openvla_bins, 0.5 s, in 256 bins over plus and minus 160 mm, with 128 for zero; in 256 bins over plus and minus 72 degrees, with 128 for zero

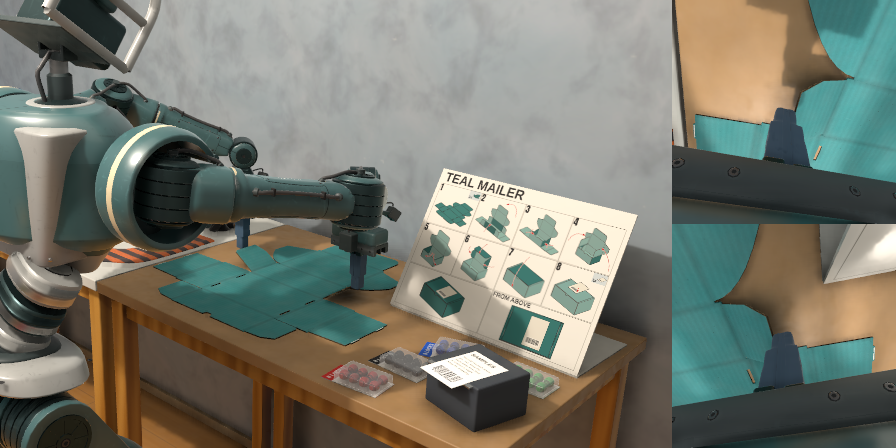R 43 117 1720, -3 95 30, 75 23 -62, 0. L -212 42 1928, -4 95 31, 75 23 -61, 0. Base. Camera 684, 4 -95 -31

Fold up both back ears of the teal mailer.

135 154 129 128 128 128 0 119 149 142 128 128 128 0 128 128 128
